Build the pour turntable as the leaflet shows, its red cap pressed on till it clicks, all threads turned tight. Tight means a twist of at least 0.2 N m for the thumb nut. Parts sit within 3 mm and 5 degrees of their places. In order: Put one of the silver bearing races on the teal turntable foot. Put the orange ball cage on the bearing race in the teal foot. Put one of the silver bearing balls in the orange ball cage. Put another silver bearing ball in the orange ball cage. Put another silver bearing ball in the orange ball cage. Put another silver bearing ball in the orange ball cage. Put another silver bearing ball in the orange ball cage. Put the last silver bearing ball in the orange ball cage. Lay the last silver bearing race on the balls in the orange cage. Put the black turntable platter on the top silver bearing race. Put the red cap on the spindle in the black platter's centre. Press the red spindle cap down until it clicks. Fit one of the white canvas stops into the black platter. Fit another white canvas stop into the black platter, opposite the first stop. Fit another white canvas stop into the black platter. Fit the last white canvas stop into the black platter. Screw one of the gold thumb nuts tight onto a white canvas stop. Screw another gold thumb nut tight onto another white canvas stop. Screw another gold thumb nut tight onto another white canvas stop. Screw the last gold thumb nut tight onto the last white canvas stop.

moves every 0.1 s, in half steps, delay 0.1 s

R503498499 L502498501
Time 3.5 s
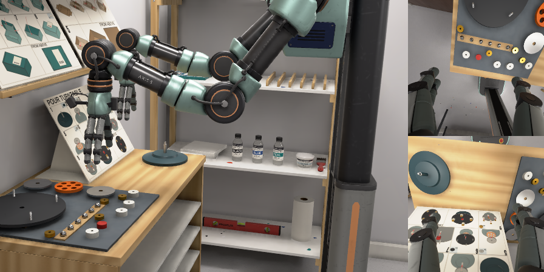C514 R443590695500600500490500401126t500425646i512574647m488574647e520550691 L441590579500600500510500599126t500575645i512426647m488426647e517556573

L507504500
L514514499
R503498502 L520520498
L522522499
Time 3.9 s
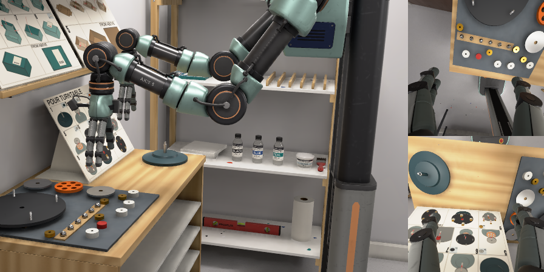C514 R442590695500600500490500401126t500425646i512574647m488574647e520550691 L443593578500600500510500599126t500575645i512426647m488426647e519558572

L516514500
L509506501
hold
hold
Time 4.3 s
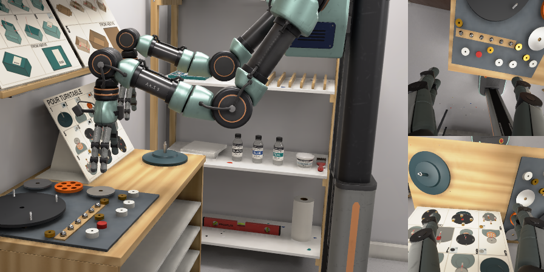C514 R443590695500600500490500401126t500425646i512574647m488574647e520550691 L445595578500600500510500599126t500575645i512426647m488426647e521559572

hold
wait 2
L504496500
R503498499 L504496500
L504496500
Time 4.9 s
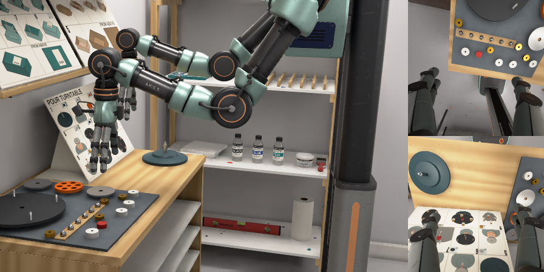C514 R443590695500600500490500401126t500425646i512574647m488574647e520550691 L445595578500600500510500599126t500575645i512426647m488426647e521559572

hold
hold
B500500499
B500501494
B500502486
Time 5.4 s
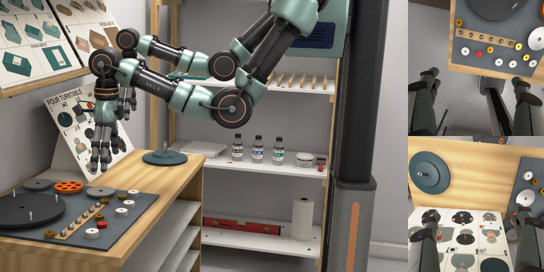C514 R443590696500600500489500401126t500425646i512574647m488574647e521550692 L445595579500600500511500599126t500575645i512426647m488426647e521559572

B501504475
B501505465
B501506455
B501507447
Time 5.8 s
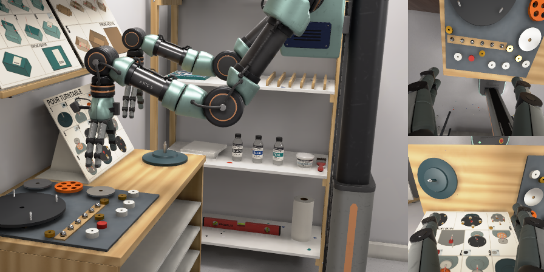C514 R449590707500600500480500402126t500425646i512574647m488574647e526550695 L440595590500600500520500598126t500575645i512426647m488426647e515559576

B502509438
B502510432
B502511428
B502511423
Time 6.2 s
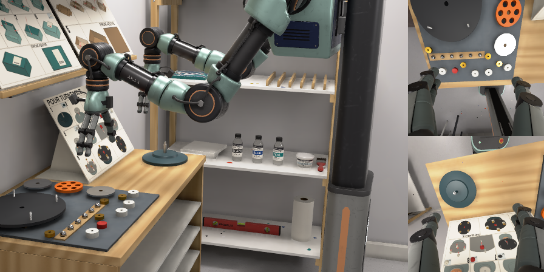C514 R463590728500600500462500408126t500425646i512574647m488574647e537550702 L432595615500600500538500592126t500575645i512426647m488426647e504559587

B502512417
B502512415
B502512417
B503512416
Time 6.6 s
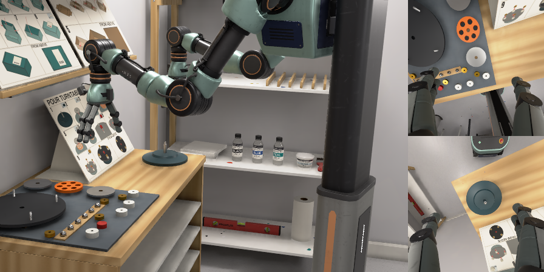C514 R488590750500600500441500419126t500425646i512574647m488574647e553550707 L431595648500600500560500580126t500575645i512426647m488426647e493559604

B502511419
B502511422
B502510425
B502510431
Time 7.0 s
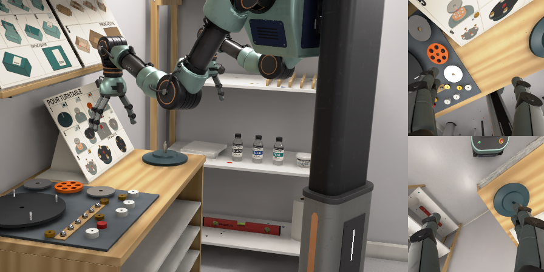C514 R515590765500600500424500435126t500425646i512574647m488574647e568550708 L436595678500600500576500565126t500575645i512426647m488426647e487559621

B502509437
B501508445
B501506454
B501505463
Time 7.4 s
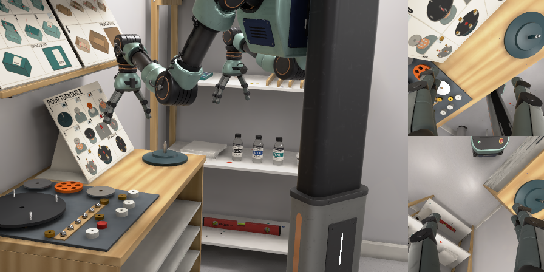C514 R536590771500600500415500448126t500425646i512574647m488574647e579550707 L444595699500600500586500552126t500575645i512426647m488426647e485559634

B501504472
B500503483
hold
hold
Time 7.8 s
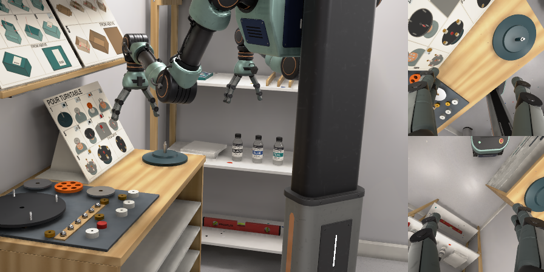C514 R543590773500600500412500453126t500425646i512574647m488574647e583550706 L447595705500600500588500547126t500575645i512426647m488426647e484559638

B500500500
R501502498 L501502498
R503514499e500512504 L503514499e500514504
R503530499e500530504 L503530499e500532504
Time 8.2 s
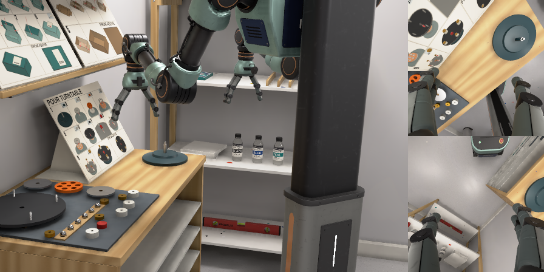C514 R543591772500600500412500453126t500425646i512574647m488574647e583550706 L447596705500600500588500547126t500575645i512426647m488426647e484560638

R503544499e501544503 L503544499e500544504
R501552498e501544503 L501552498e501544503
R501552498e502544501 L501552498e502544501
R502546497e501542503 L502546497e501544503
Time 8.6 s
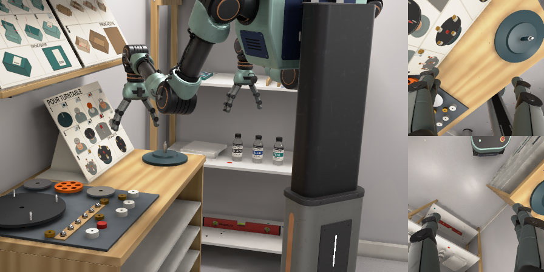C514 R543602773500600500412500453126t500425646i512574647m488574647e583560705 L447607705500600500588500547126t500575645i512426647m488426647e485570638

R504542498e500540504 L501540498e500542504
R504540498e500540504 L501538498e500542504
R501542498e500542504 L501542498e500542504
R501540498e498540503 L503540499e500542504
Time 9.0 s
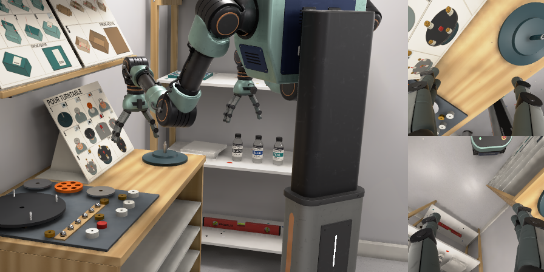C514 R543611772500600500412500453126t500425646i512574647m488574647e583569706 L447615705500600500588500547126t500575645i512426647m488426647e485579638

R501540498e498540503 L501540498e500542504
R501530498e497538505 L501530498e497540505
R501516498e497526505 L501516498e497528505
hold
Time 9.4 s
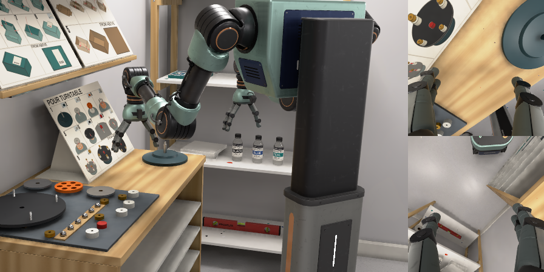C514 R543618773500600500412500453126t500425646i512574647m488574647e583577706 L447622705500600500588500547126t500575645i512426647m488426647e484587638

hold
hold
hold
L502500497500502500500t500499500i500501500m500501500
L498502485500508500500t500491500i500509500m500509500
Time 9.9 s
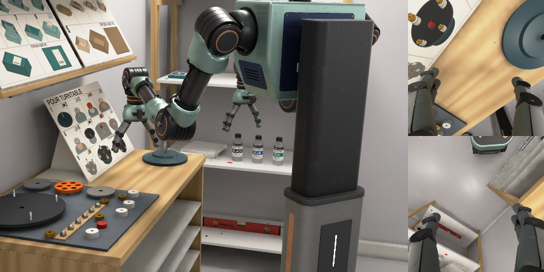C514 R543618772500600500412500453126t500425646i512574647m488574647e583577706 L447622705500600500588500547126t500575645i512426647m488426647e484587638

L491504464500518500500t500488500i500512500m500512500
L481508438500534500500t500489500i500511500m500511500
L475512417500548500500t500492500i500510500m500510500
L471514404500556500500t500493500i500504500m500504500
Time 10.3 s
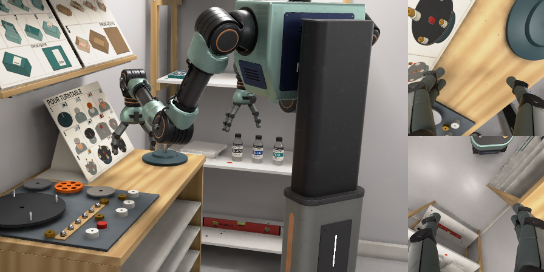C514 R543618773500600500412500453126t500425646i512574647m488574647e583577706 L445624696500600500595500530107t500563646i512438647m488438647e480589627

L469514400500558500500i500504500m500504500
L468516397500560500500t500502500
L469516400500560500500t500494502i500510501m500510501
L468516397500560500500t500499500i500502500m500502500
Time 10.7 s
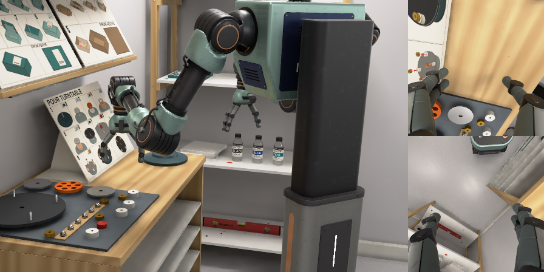C514 R543618772500600500412500453126t500425646i512574647m488574647e583577706 L438627676500600500599500488099t500559646i512443647m488443647e469586602

L469514400500558500500t500491500i500506500m500506500
L470514398498558499500t500501498i500497499m500497499
L466514401498560499500t500502499
L459512417501560498500
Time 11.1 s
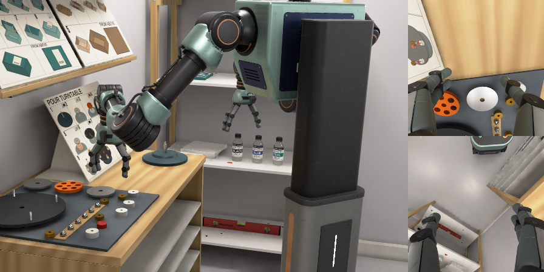C514 R543618772500600500412500453126t500425646i512574647m488574647e583577706 L431631655500600499586500448089t500554646i512447647m488447647e458569578

L444510434501564498500
L426504465500564500500
L412502491500564500500
L402500511500562500500
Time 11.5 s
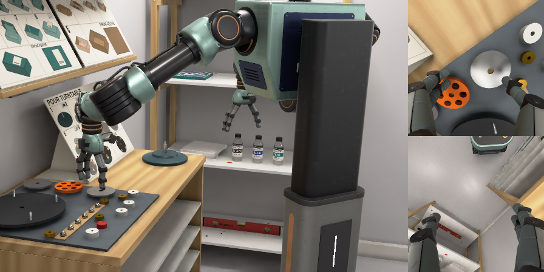C514 R543617772500600500412500453126t500425646i512574647m488574647e583577706 L418633644500600500554500416094t500557646i512445646m488445646e451559575

L400500519499562502500
L400498524499560502500
L401498525499560502500
L407498523501558503500
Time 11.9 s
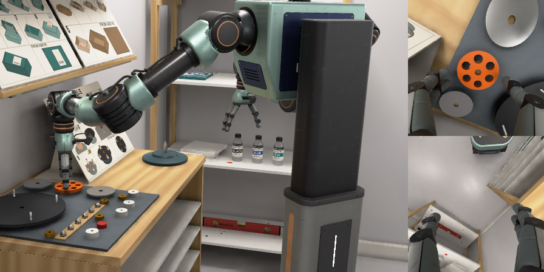C514 R543618772500600500412500453126t500425646i512574647m488574647e583577706 L396633648501600500513500401094t500557646i512445646m488445646e450567594

L415498521501554503500
L434498516499542502500
L459496510498528503500
L484496504498514503500
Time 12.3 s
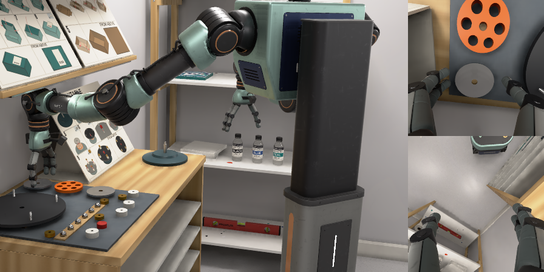C514 R543618773500600500412500453126t500425646i512574647m488574647e583577706 L379634652501600500480501402094t500557646i512445646m488445646e446564611

L497496501
hold
hold
hold
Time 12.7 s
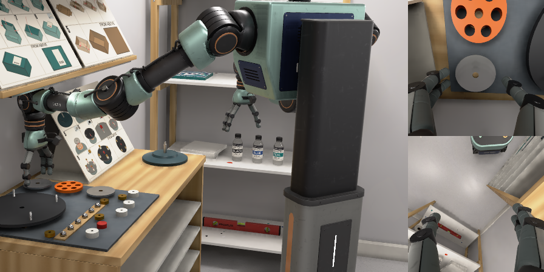C514 R543618772500600500412500453126t500425646i512574647m488574647e583577706 L378634653500600500476500403094t500557646i512445646m488445646e446564613

hold
hold
L504496500
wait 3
L503508499
L503520499
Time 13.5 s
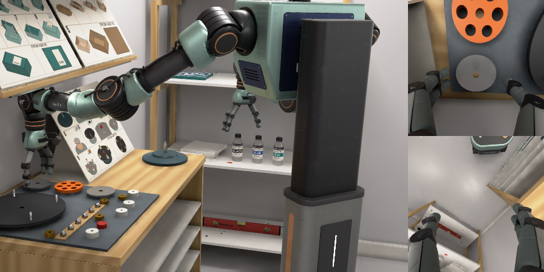C514 R543618772500600500412500453126t500425646i512574647m488574647e583577706 L378634653500600500476500403094t500557646i512445646m488445646e446564613

L504524498
L504520498
L504510498
hold
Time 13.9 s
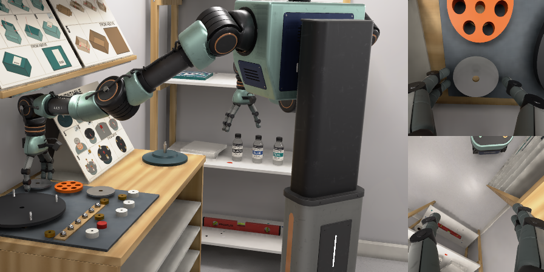C514 R543618772500600500412500453126t500425646i512574647m488574647e583577706 L378639653500600500476500403094t500557646i512445646m488445646e447564615

hold
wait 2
Lt500494500i500505500m500505500
Lt500493500
Li500505500m500505500
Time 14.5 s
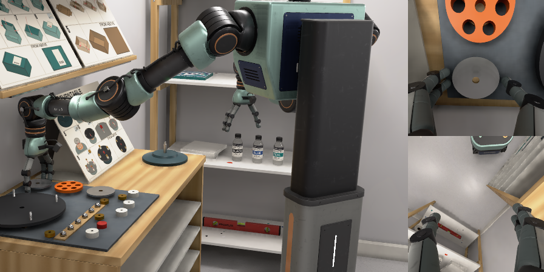C514 R543618772500600500412500453126t500425646i512574647m488574647e583577706 L378639653500600500476500403087t500552646i512448646m488448646e447564615

Lt500498500i500506500m500506500
Li500506500m500506500
Lt500499500i500505500m500505500
Lt500497500i500505500m500505500
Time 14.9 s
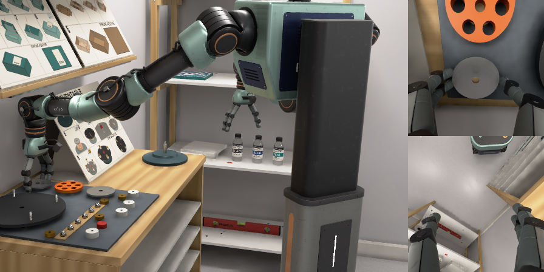C514 R543618772500600500412500453126t500425646i512574647m488574647e583577706 L378639653500600500476500403079t500550646i512454646m488454646e447564615

Lt500496500i500500501m500501500
Lt500496500i500504500m500504500
Lt500485499i500512499m500512499
Lt500475497i500521497m500520498
Lt500472496i500522497m500522497
L504494500t500470495i500524497m500524497
L507482500
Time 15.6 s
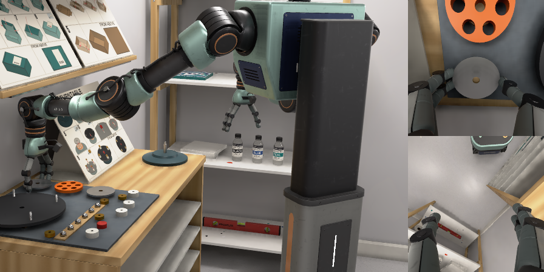C514 R543618772500600500412500453126t500425646i512574647m488574647e583577706 L378639653500600500476500403075t500548645i512456646m488456646e447564615

L512468496502500501500
L531468491
L556476485
L580486480
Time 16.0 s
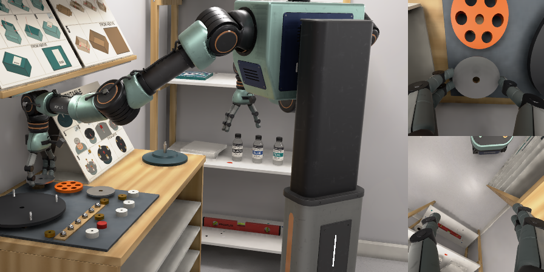C514 R543618772500600500412500453126t500425646i512574647m488574647e583577706 L384634652499600500476500403074t500548645i512456646m488456646e448567604

L596490476
L609496474503500499500
L610496475
L612496476
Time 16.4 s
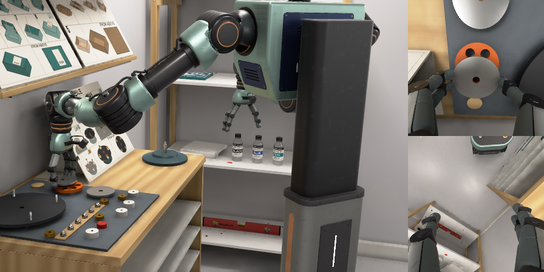C514 R543618772500600500412500453126t500425646i512574647m488574647e583577706 L404634646499600501476500403074t500548645i512456646m488456646e451564582

L609494481
L604492502502500497500
L597488525
L581484556
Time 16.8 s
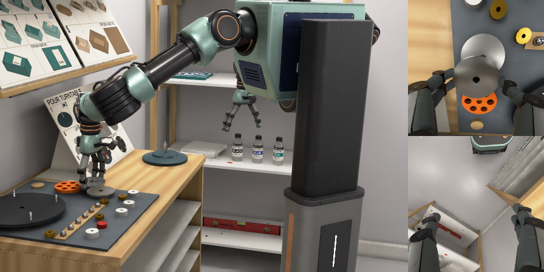C514 R543618772500600500412500453126t500425646i512574647m488574647e583577706 L426633647500600502476501403074t500548645i512456646m488456646e453559572

L566482581503500499500
L554480597
L548480599
L547478600
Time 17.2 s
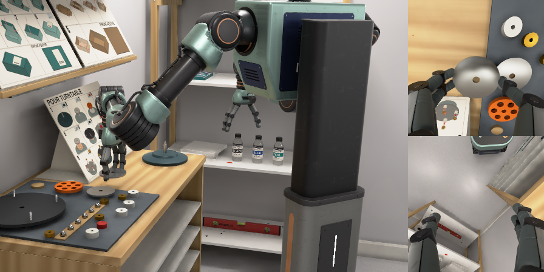C514 R543618772500600500412500453126t500425646i512574647m488574647e583577706 L437630665500600503476503403074t500548645i512456646m488456646e465581589

L546480598
R504498498 L546480598502500501500
L547480596
L547480596
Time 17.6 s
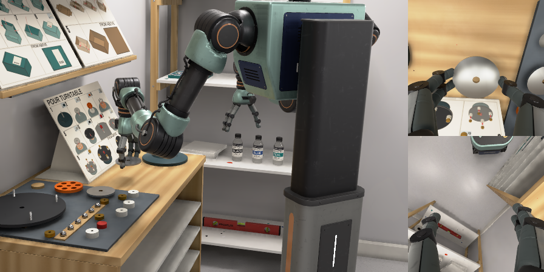C514 R543618772500600500412500453126t500425646i512574647m488574647e583577706 L446626686500600503476503403074t500548645i512456646m488456646e479591615

L546480598
L545480597
L545480599
L547482600500500500500
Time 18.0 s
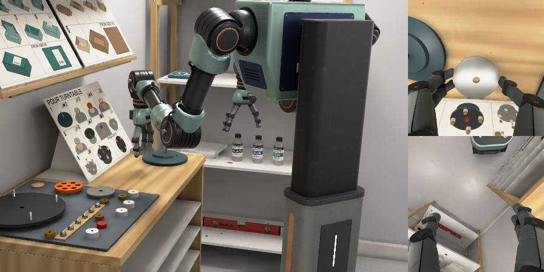C514 R543618773500600500412500453126t500425646i512574647m488574647e583577706 L455623706500600503475503403074t500548645i512456646m488456646e491589638

L546484598
L546488598499500502500
L545492599497500501500
L542494593
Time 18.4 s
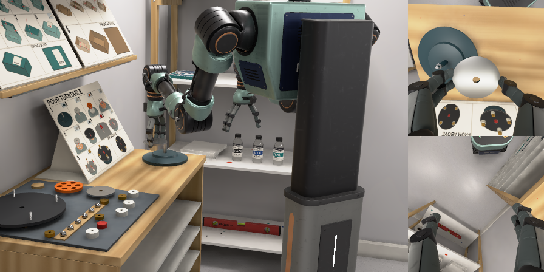C514 R543618772500600500412500453126t500425646i512574647m488574647e583577706 L465621727500600501475501403074t500548645i512456646m488456646e498580657

L538496581
L527502556500500500500
L516506528
L507504509
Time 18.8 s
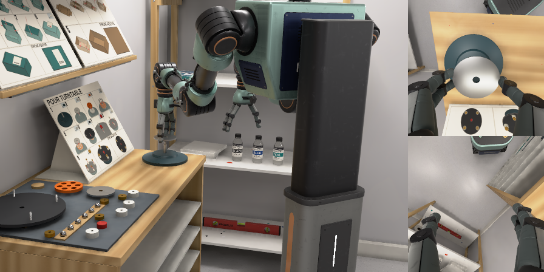C514 R543618773500600500412500453126t500425646i512574647m488574647e583577706 L471622740500600499475499403074t500548645i512456646m488456646e499572666

hold
hold
L501498498
hold
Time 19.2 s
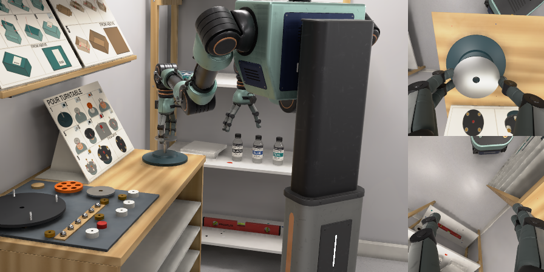C514 R543618772500600500412500453126t500425646i512574647m488574647e583577706 L471622741500600500475500403074t500548645i512456646m488456646e499571666

L501496498
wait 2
L500496496
L499496495
hold
